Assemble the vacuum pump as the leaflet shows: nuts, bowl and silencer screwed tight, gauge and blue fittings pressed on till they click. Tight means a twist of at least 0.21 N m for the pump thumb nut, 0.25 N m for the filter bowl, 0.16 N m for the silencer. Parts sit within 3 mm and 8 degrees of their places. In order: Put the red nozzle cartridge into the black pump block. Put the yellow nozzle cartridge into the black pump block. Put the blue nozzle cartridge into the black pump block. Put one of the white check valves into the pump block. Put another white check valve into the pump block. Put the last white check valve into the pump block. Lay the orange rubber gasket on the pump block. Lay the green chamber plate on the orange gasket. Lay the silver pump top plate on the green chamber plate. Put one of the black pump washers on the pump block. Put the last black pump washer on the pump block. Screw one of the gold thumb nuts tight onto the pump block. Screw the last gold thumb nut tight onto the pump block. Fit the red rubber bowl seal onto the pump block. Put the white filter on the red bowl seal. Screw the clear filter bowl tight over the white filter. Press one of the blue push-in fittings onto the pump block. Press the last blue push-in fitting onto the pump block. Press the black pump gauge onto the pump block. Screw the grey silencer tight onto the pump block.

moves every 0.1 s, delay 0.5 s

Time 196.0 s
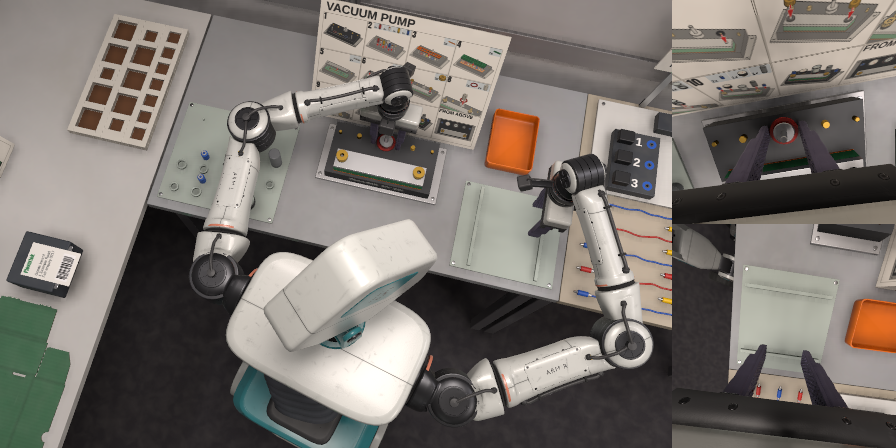C573 R611826358500600500524500597056e627778287 L532847414500600500596500472055e460786395

L493463499
L483464498
L468475499e469487502
L456489498
L450498497
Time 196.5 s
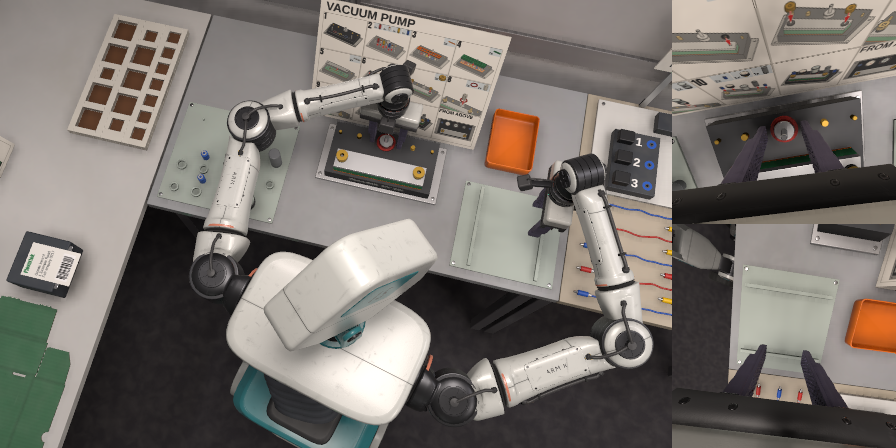C573 R611827358500600500524500597056e627778287 L532843414500600500596500472055e460785395

L449503496
L449505496
L449505496
L449505497e453504487
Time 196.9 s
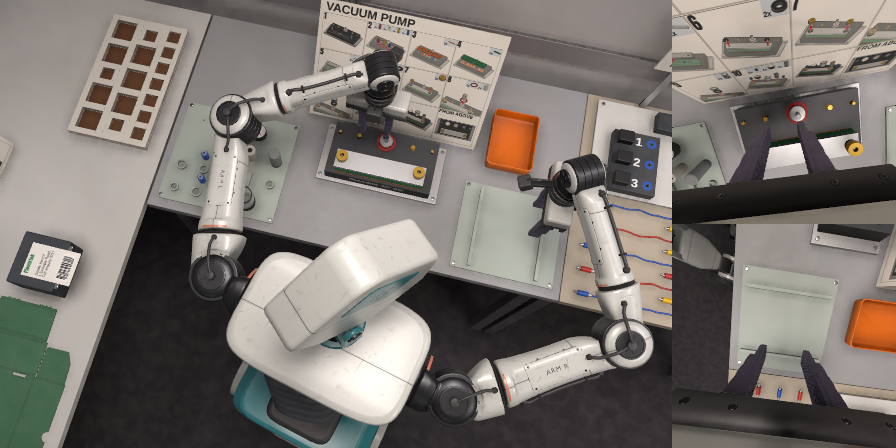C573 R611826358500600500524500597056e627777287 L522830413500600501596500472043e453779395

L450504497e455503484
L450504496e456505481
L450505496e459507479
L450505497e461505476
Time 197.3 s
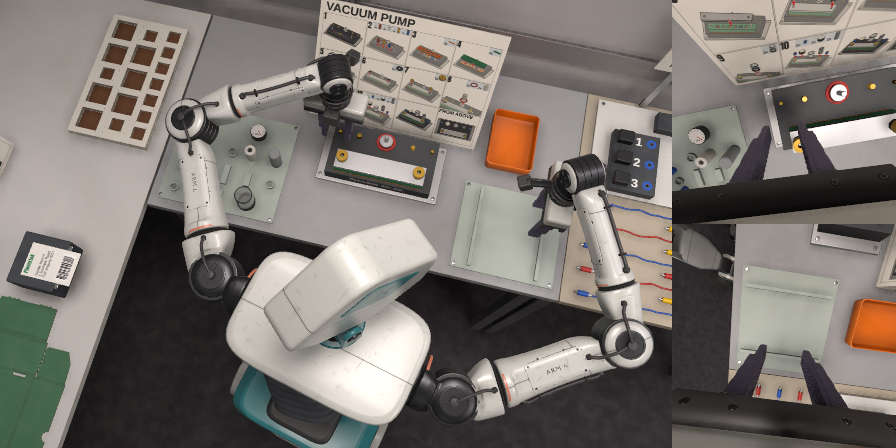C573 R611827358500600500524500597056e627777287 L499831412501600501596500472043e431781394

L451506497
L454508497
L460512497
L472515498
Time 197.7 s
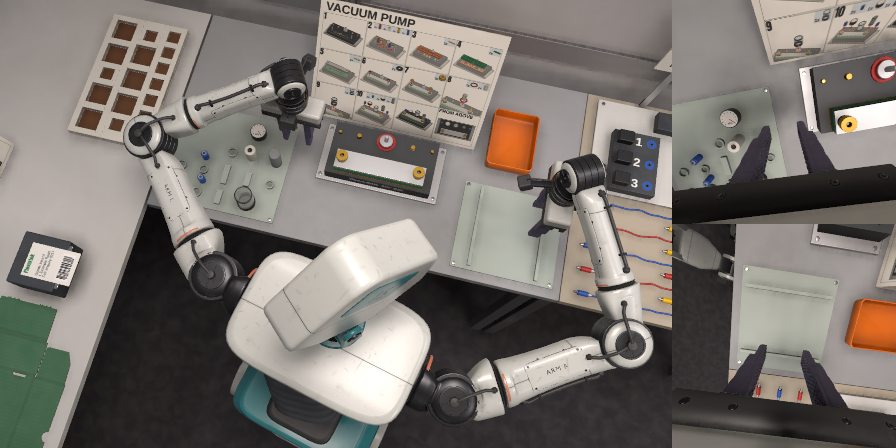C573 R611826358500600500524500597056e627777287 L477833410501600501596500472043e410783387

L484516499
L493510500
hold
hold
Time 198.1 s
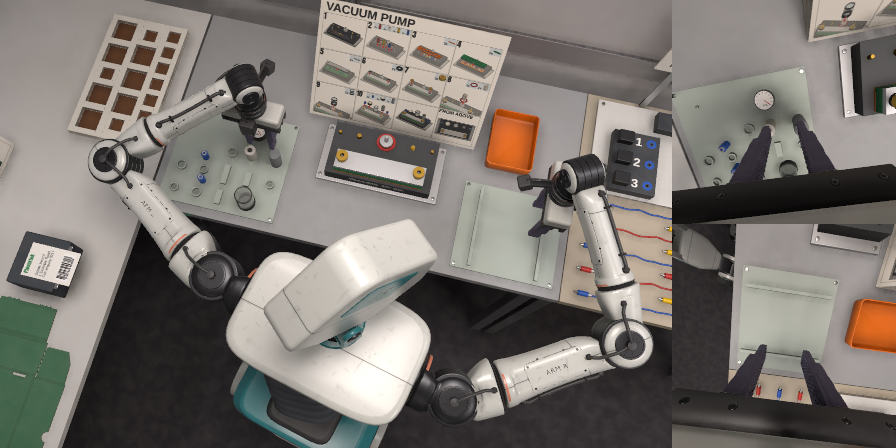C573 R611826358500600500524500597056e627778287 L456836409501600500596500472043e393786375

hold
hold
L500510500
L500519500
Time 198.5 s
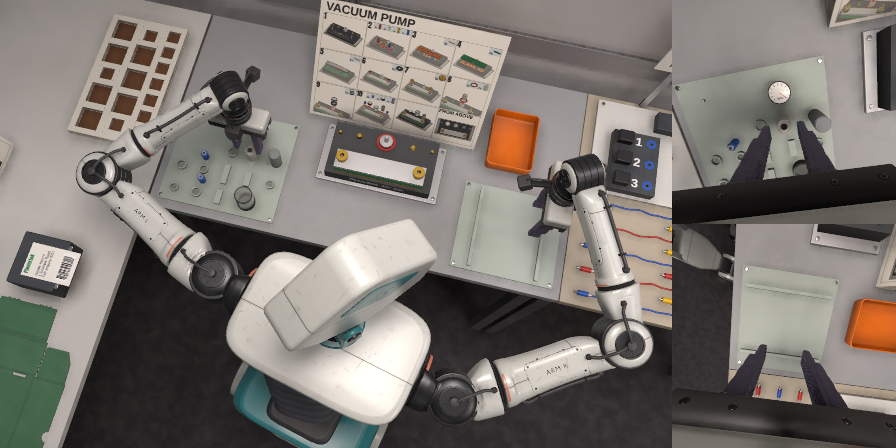C573 R611826358500600500524500597056e627777287 L450841408500600500596500472043e387788369

L500521500
L500517500
L500510500
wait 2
L500500500500500500460
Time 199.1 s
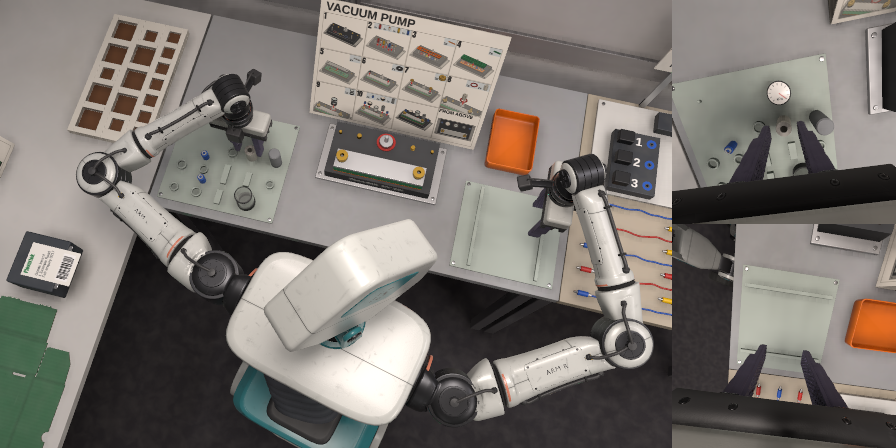C573 R611826358500600500524500597056e627777287 L450846409500600500596500472043e387789369

L500500500500500500460
L500500500500500500460
L500500500500500500461
hold
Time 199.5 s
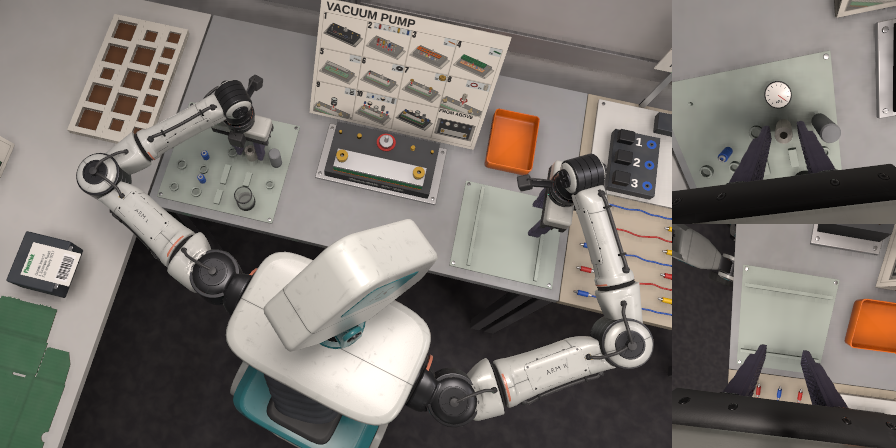C573 R611826358500600500524500597056e627777287 L450850409500600500596500472043e387790369

hold
hold
hold
L500486500
L502471500
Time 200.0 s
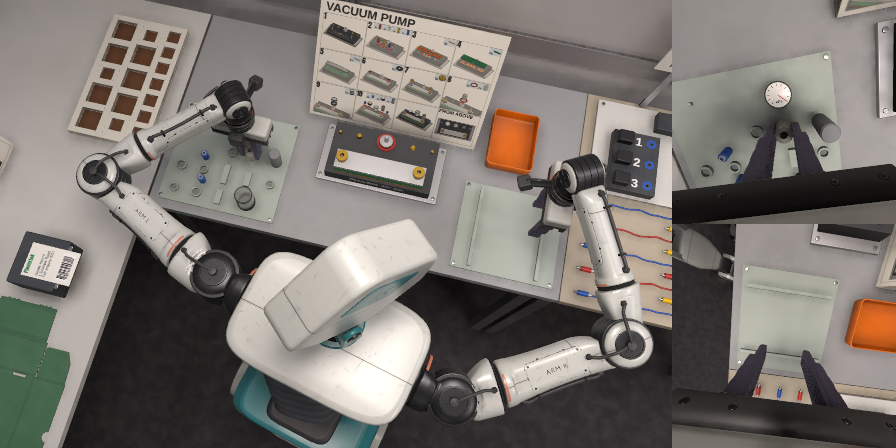C573 R611826358500600500524500597056e627777287 L450850409500600500596500472026e387790369

L510462501
L520460501
L532465502e527485525
L541474503e533486528
L547484503e538489528
L551492503
